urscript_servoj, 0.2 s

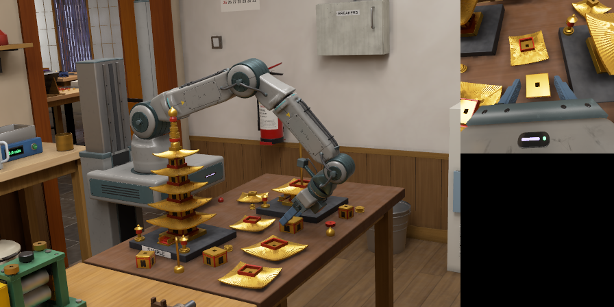R joints -2 65 6 76 0 84 7, 511 56 42, -70 1 -71, 2 100 0, 70. Torso joints 529. Base. Camera 1372 -1443 631, -56 80 -22, 82 57 -6
servoj([-0.0268, 1.1305, 0.0990, 1.3297, -0.0006, 1.4606, 0.1288])
rq_move(93)
set_torso([0.529])
set_base([0.000, 0.000, 0.0000])

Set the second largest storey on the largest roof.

servoj([-0.0285, 1.1530, 0.0978, 1.3194, -0.0015, 1.4467, 0.1277])
set_base([0.000, 0.000, -0.0001])
